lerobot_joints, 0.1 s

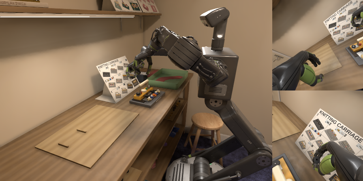R joints 86 48 -80 94 74 -60 41, 577 -167 157, -4 21 -98, 98 22 0, 19, tips 16 29 124, 24 62 125, 6 64 125, -10 43 56, -22 42 51. L joints 137 57 -104 128 92 -82 70, 394 191 304, -1 0 -100, -100 1 1, 31, tips 15 -23 124, 24 -69 125, 6 -70 125, -10 -40 66, -21 -39 60. Torso joints 368. Base. Camera 149 1107 574, 28 -89 -37, -96 -29 -1
{"right_j1.pos": 85.8, "right_j2.pos": 47.7, "right_j3.pos": -80.5, "right_j4.pos": 94.3, "right_j5.pos": 74.4, "right_j6.pos": -59.7, "right_j7.pos": 40.6, "right_grip.pos": 20, "right_thumb_x.pos": 15.5, "right_thumb_y.pos": 28.7, "right_thumb_z.pos": 123.9, "right_index_x.pos": 23.9, "right_index_y.pos": 62.3, "right_index_z.pos": 125.0, "right_middle_x.pos": 6.3, "right_middle_y.pos": 63.5, "right_middle_z.pos": 124.9, "right_ring_x.pos": -9.7, "right_ring_y.pos": 43.4, "right_ring_z.pos": 55.6, "right_little_x.pos": -21.9, "right_little_y.pos": 41.7, "right_little_z.pos": 50.7, "left_j1.pos": 137.4, "left_j2.pos": 56.7, "left_j3.pos": -104.2, "left_j4.pos": 128.0, "left_j5.pos": 91.7, "left_j6.pos": -82.0, "left_j7.pos": 70.0, "left_grip.pos": 33, "left_thumb_x.pos": 14.9, "left_thumb_y.pos": -23.3, "left_thumb_z.pos": 124.0, "left_index_x.pos": 23.6, "left_index_y.pos": -69.4, "left_index_z.pos": 125.2, "left_middle_x.pos": 5.7, "left_middle_y.pos": -69.9, "left_middle_z.pos": 125.1, "left_ring_x.pos": -9.7, "left_ring_y.pos": -40.2, "left_ring_z.pos": 66.0, "left_little_x.pos": -21.4, "left_little_y.pos": -38.8, "left_little_z.pos": 59.7, "t1.pos": 368.3, "forward.pos": 0.0, "left.pos": 0.0, "turn_left.pos": 0.0}

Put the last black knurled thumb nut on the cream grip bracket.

{"right_j1.pos": 86.6, "right_j2.pos": 53.8, "right_j3.pos": -78.8, "right_j4.pos": 102.0, "right_j5.pos": 76.2, "right_j6.pos": -61.6, "right_j7.pos": 40.4, "right_grip.pos": 5, "right_thumb_x.pos": 16.5, "right_thumb_y.pos": 41.2, "right_thumb_z.pos": 120.5, "right_index_x.pos": 22.8, "right_index_y.pos": 56.2, "right_index_z.pos": 123.2, "right_middle_x.pos": 6.0, "right_middle_y.pos": 57.3, "right_middle_z.pos": 122.6, "right_ring_x.pos": -9.8, "right_ring_y.pos": 42.7, "right_ring_z.pos": 55.7, "right_little_x.pos": -21.4, "right_little_y.pos": 41.4, "right_little_z.pos": 51.3, "left_j1.pos": 137.4, "left_j2.pos": 56.7, "left_j3.pos": -104.2, "left_j4.pos": 128.0, "left_j5.pos": 91.7, "left_j6.pos": -82.0, "left_j7.pos": 70.1, "left_grip.pos": 33, "left_thumb_x.pos": 14.8, "left_thumb_y.pos": -23.3, "left_thumb_z.pos": 124.0, "left_index_x.pos": 23.6, "left_index_y.pos": -69.3, "left_index_z.pos": 125.2, "left_middle_x.pos": 5.7, "left_middle_y.pos": -70.1, "left_middle_z.pos": 124.3, "left_ring_x.pos": -9.7, "left_ring_y.pos": -40.3, "left_ring_z.pos": 65.6, "left_little_x.pos": -21.2, "left_little_y.pos": -38.7, "left_little_z.pos": 59.7, "t1.pos": 368.3, "forward.pos": 0.0, "left.pos": 0.0, "turn_left.pos": 0.0}
